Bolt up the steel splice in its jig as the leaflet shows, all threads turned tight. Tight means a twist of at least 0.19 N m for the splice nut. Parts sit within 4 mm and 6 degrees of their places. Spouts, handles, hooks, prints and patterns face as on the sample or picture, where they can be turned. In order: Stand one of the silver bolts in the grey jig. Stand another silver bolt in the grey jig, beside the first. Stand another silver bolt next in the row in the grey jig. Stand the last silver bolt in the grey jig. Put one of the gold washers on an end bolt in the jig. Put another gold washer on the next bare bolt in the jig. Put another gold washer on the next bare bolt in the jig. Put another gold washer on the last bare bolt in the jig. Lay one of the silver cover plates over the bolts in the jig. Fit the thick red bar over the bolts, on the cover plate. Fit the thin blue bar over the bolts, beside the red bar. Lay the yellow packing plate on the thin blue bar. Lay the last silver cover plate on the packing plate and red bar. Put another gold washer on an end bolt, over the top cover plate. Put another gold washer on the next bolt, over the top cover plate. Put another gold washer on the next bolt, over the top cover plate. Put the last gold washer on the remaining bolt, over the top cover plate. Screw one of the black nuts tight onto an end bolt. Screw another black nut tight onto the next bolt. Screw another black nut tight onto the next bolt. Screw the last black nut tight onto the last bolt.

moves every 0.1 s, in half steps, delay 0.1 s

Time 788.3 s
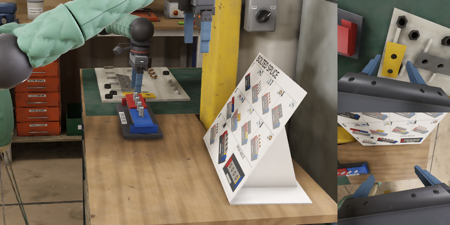C517 R517563585500600500528500404110e411564544 L473636741491600498476500597070e430590859

L496512500
hold
L498498500
L496498500500500500460
L496498500500500500460
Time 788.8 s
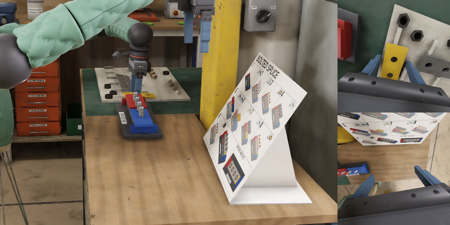C517 R517563584500600500528500404110e411564544 L473639741492600498476500597070e430592859

L498496502500500500460
L498496502500500500490
L498496502500500500490
L498496500500500500490
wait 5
L496470502
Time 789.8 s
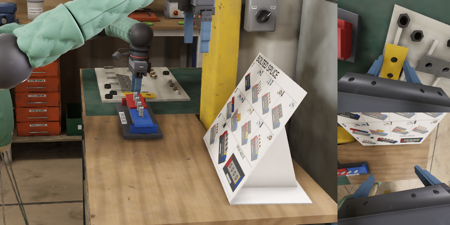C517 R517563584500600500528500404110e411564544 L473639741492600498476500597054e430592859

L496442500
L500420486500494498500
L501418470500486498500
L503442450500474498500
L505474436502466498500e535472439
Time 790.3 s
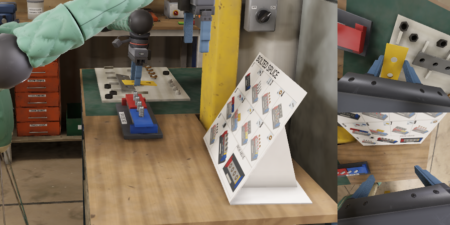C517 R517563584500600500528500404110e411564544 L473625738493600498471500596054e431585856

L507490428502462498500e537476435
L507490426500462498500e537480431
L505490428500462498500e533484437
L505490428500462496500e533484431
L505490428500464496500e531482429
